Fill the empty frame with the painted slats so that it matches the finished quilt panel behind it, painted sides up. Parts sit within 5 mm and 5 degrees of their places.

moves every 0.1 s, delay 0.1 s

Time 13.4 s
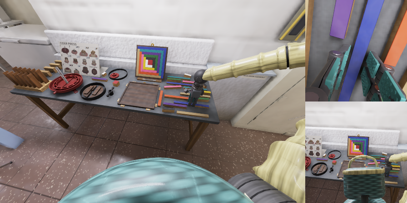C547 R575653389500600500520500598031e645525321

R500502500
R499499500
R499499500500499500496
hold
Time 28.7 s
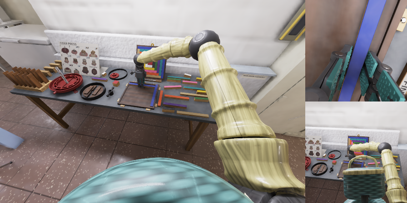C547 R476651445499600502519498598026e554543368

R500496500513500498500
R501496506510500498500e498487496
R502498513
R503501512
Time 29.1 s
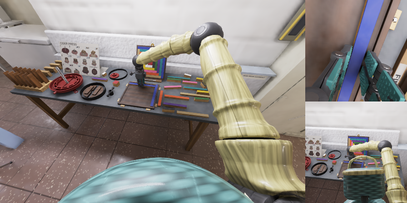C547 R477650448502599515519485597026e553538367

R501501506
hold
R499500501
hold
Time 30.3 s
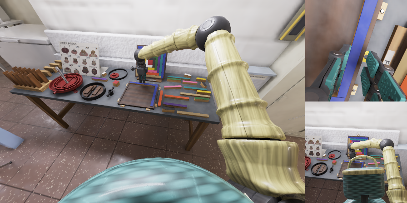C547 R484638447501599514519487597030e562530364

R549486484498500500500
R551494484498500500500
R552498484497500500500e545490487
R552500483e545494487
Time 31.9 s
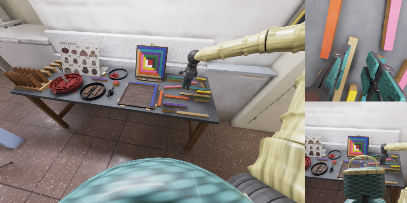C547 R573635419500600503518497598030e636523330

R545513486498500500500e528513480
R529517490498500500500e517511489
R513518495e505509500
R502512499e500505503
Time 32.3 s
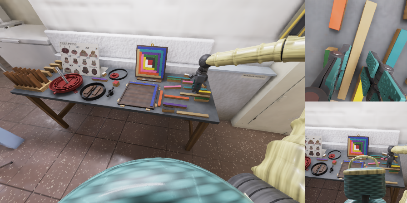C547 R587642414499600501517499598030e644528325

hold
hold
hold
hold
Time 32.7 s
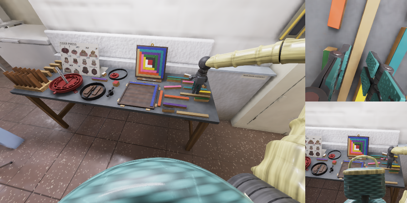C547 R587643414500600501517499598030e644529325

R500499500
hold
R499498500
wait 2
R500500500
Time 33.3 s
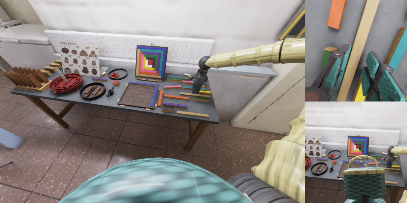C547 R587643415500600501517499598030e644529325

hold
R500504499
R499511499500501500500
R499517499
R500518500
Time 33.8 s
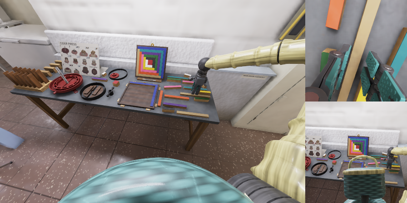C547 R587647414500600501518499598030e643530326

R500516500
R500512500
R499508499
hold
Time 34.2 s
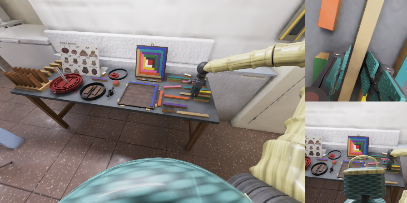C547 R587653414500600501518499598030e642532329

hold
hold
R500500500500500500496
hold
hold
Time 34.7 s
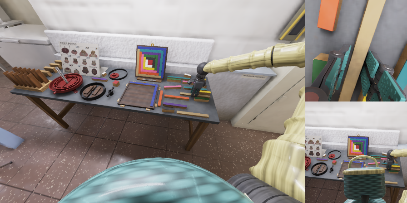C547 R587653414500600501518499598026e642532329

hold
R499499500500500499490
hold
hold
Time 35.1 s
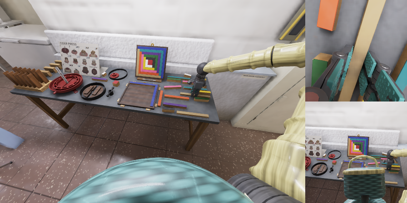C547 R587653415500600501518499598021e642532329

hold
R499493499500501500492e503500497
R496480500500503500500e503495494
R487470501500507500500
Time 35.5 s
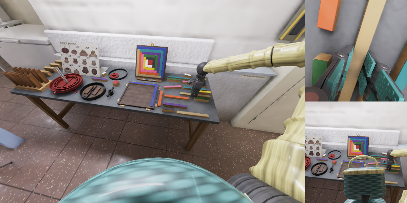C547 R586651414500600501519499598021e642531327

R472468501499512500500
R459474502499515500500
R451482503500517500500e469481517
R448490504500517500500e466486521
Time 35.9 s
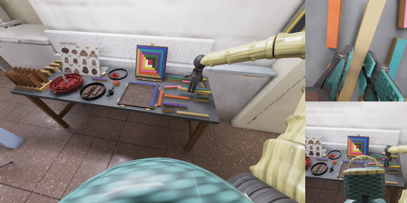C547 R573639415500600500538500593021e633522332

R447496503500516500500e463488522
R448499503500516500500e462489521
R448499503500516500500e461490520
R447499503501517501500e459491519
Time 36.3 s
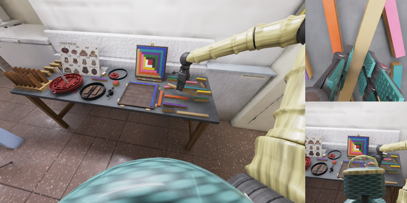C547 R551638417500600500559500580021e615517341

R447499503501517501500e458492518
R448499503500516500500e457493517
R448499503500516500500e455494516
R447500504500516500500e455495514
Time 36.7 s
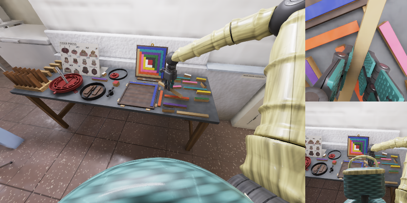C547 R528638418500600500578500563021e596514349

R447499503500516501500e455496512
R448499503501516501500e455497510
R448500503501517500500e454499510
R448500503500516500500
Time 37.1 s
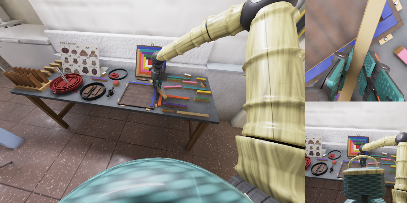C547 R504637420500600501591500542021e575512354

R448499503500516500500
R448499503501516501500e453503505
R448499503501516501500e456505504
R448501503500516500500e454507503
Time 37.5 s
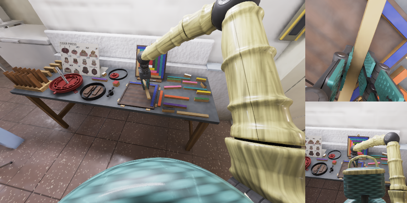C547 R482637422500600501598500518021e555514357

R448502503500516500500e453508502
R448504503501516500500e453511501
R451508503501516501500
R460513502500514501500
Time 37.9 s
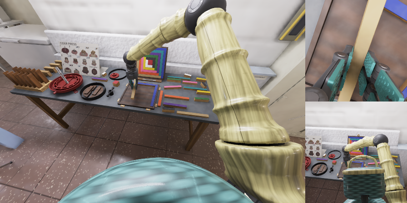C547 R459639423501600501600500493021e534519357

R476517501500509500500
R490515501501504500500
hold
hold
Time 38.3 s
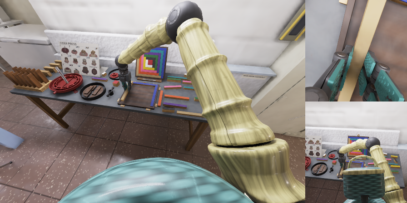C547 R450645424500600501598500481021e526523357

hold
hold
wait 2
R500500499
hold
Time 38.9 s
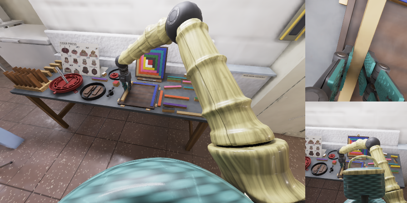C547 R450645424500600501598500482021e527523357

hold
R500500500
hold
R500501500
R500505500
R500510500499500501500
R500508501
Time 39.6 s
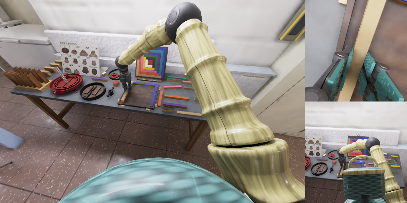C547 R450647424500600501598500482021e526525358

R501503503
R501502502
R500505501
R500508500
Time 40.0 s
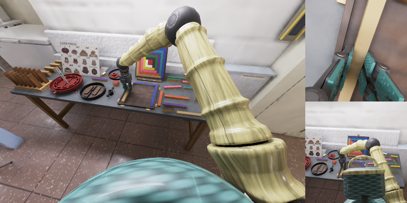C547 R450649424499600500598501482021e526526359

R500507499500500500510
R500504499500500500505
hold
hold
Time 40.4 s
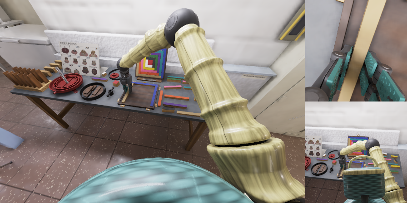C547 R450651424499600500598501482026e526527359

R500500500500500501500e506502502
R501499500501500508500
R501497500503500513500
R495496501502501510500
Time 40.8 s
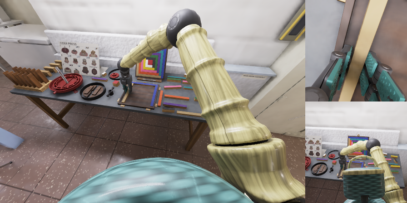C547 R450651424492600502598508482026e533526360

R486498502
R486501502500500501500
R493500501
hold
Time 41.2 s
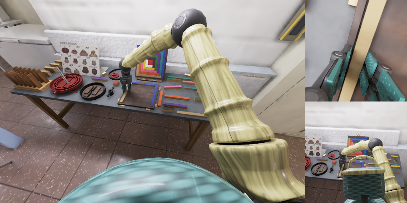C547 R446650425486599503597514481026e533528361

R499500500
hold
R500500500
R500499500500500500504
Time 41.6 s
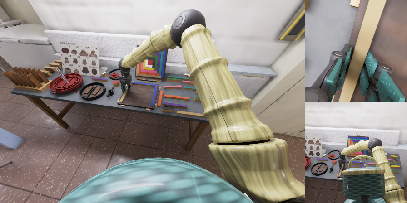C547 R445650425486599503597515481026e532528361

R501498500
R503495500
R504486499
R507477496500499500500
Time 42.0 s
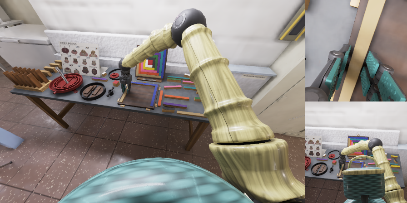C547 R446649425486599503597515481030e533525360

R521475490500495499500e525479494
R537477484500490499500e540476494
R547485480500486499500e546478494
R549491478500484498500e547483494
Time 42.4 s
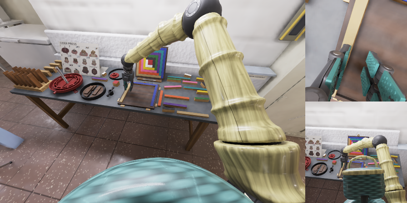C547 R458639420486599502599514492030e548515357

R548497478499484498500e545488494
R549499479499484498500e545490493
R550500478499483498500
R551500478500483498500
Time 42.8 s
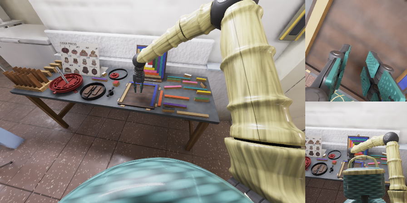C547 R479638410489599499598511515030e568510354

R550500478500484498500
R550500478500484498500e546496488
R550500478500484498500e547498487
R551501478500483498500e545498485
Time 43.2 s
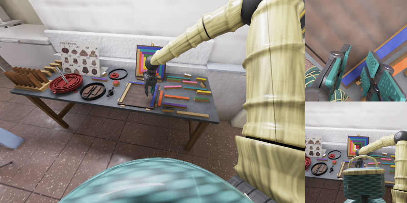C547 R501638401491600498592509539030e587508348

R550500478500484498500e544497482
R549500478500484498500e544499481
R549500479500484498500e544500479
R550500479500484498500e544501477
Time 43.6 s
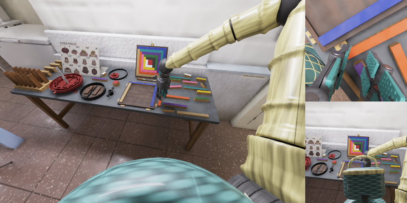C547 R522638391494600497580507560030e607507340

R550500479501484498500e545501474
R550500479501484499500e545503472
R550500478501484499500e545505469
R550500478501484498500e544507467
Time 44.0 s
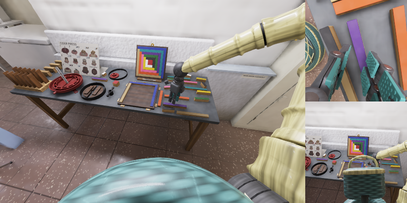C547 R544638382496600497563505578030e627508327

R549500479501484498500e544510465
R549500479501484498500e545512462
R550500478501484498500
R551501478501484499500
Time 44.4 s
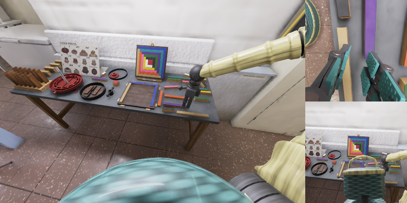C547 R566638372498600499543502590030e647514310

R550503479501484499500e544523453
R547506480501485498500e539526456
R534511486500489498500e526521471
R519513492500493499500
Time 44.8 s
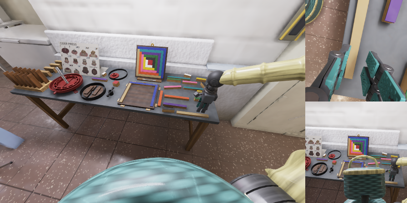C547 R586640363499600501521499598030e664525292

R508509497
hold
hold
hold
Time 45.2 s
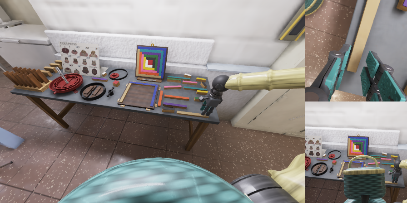C547 R589644362499600501517499599030e666526290

R501507500500500499500
R502515500
R502518500
R501517500e499506508
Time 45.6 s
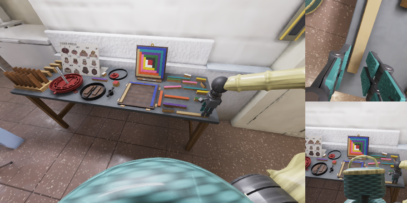C547 R590648362500600501517499599030e665527293

R500513500e499506507
R499511500e499505506
R499506500500499500500e499503504
hold
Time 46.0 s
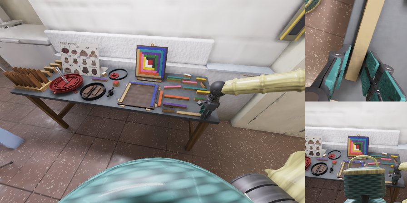C547 R590653362500600501517499599030e664529295

R499499499500500500500
R499499499500500500497
hold
hold
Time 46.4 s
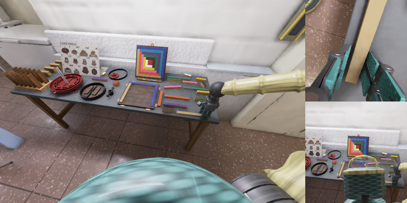C547 R590654362500600500516500599027e664529296

R500500500500500500488
hold
hold
hold
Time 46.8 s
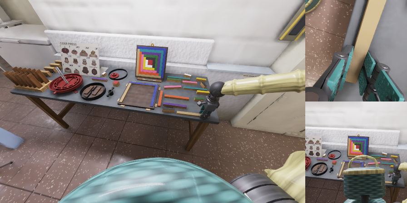C547 R590654362500600500516500599021e664529296

R499498500500500500492
R497487501
R493474502e498488493
R480468505500501499500e489482504
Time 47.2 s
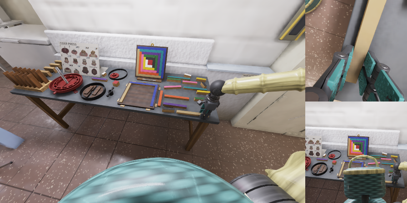C547 R589648362500600501516499599021e664526294

R465470509e478476520
R454479513e467474534
R450487514e462476539
R449494513e459481541
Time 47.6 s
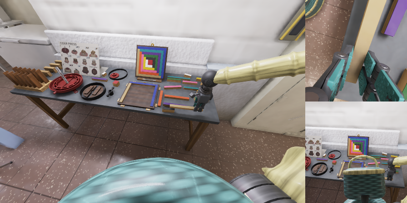C547 R571638367502600500517500599021e650515307

R448498514e457485541
R447500514e455490540
R448500514500501500500e456491537
R448499514e455493535
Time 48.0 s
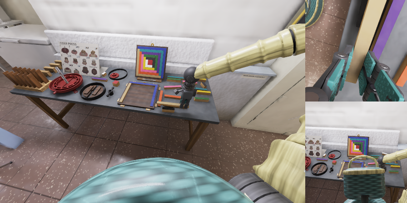C547 R548638373502600500517500598021e630509325

R448500515e455495532
R448500515e455497529
R448500515e455499527
R448500514e455500525
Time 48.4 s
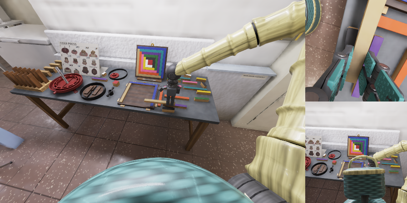C547 R526638380503600500518500598021e609507338

R448500514501500500500e455502524
R448500514e455504522
R448502515500501500500e455506520
R449505514e455509519
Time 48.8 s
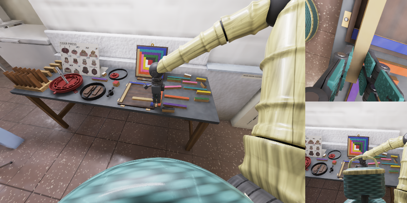C547 R503638386504600500518500598021e589508348

R453508513e458511518
R467512510e469511514
R482514506e482510509
R494510502
